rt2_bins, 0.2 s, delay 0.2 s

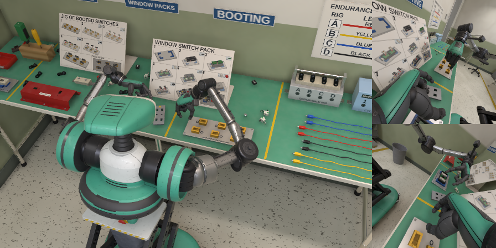R 483 -79 100, -10 -3 -99, 0 100 -3, 17, tips 15 24 125, 15 69 126, 7 44 74, -10 40 66, -21 39 60. L 503 148 112, -61 -55 -57, -68 74 1, 48, tips 15 -4 124, 15 -90 125, 6 -43 74, -10 -40 66, -22 -39 60. Base. Camera -562 -538 1338, 61 27 -75, 34 -94 -6

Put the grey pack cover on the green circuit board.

0 128 128 128 128 128 128 210 128 128 128 128 128 128 128 128 128 128 128 128 128 128 128 128 128 128 128 128 128 126 128 128 128 128 128 128 128 128 128 128 128 128 128 128 128 128 127 128
